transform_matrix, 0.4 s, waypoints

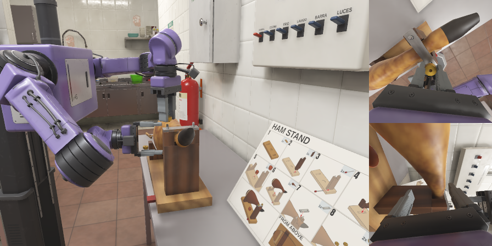R 396 -56 206, 100 2 -1, 0 16 99, 87. L 430 -126 300, 0 0 -100, -54 -84 0, 28. Base. Camera 460 -861 469, 3 97 -25, 100 -3 -1
right matrix: -0.023 0.003 1.000 0.396 0.988 0.155 0.022 -0.056 -0.155 0.988 -0.007 0.206; gripper: 0.087
left matrix: 0.840 -0.542 -0.003 0.430 -0.542 -0.840 -0.001 -0.126 -0.002 0.002 -1.000 0.300; gripper: 0.028
base: 0.000 0.000 0.000

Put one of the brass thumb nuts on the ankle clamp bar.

right matrix: -0.022 0.003 1.000 0.396 0.988 0.156 0.021 -0.057 -0.156 0.988 -0.006 0.207
left matrix: 0.840 -0.542 -0.003 0.430 -0.542 -0.840 -0.001 -0.127 -0.002 0.002 -1.000 0.295; gripper: 0.019
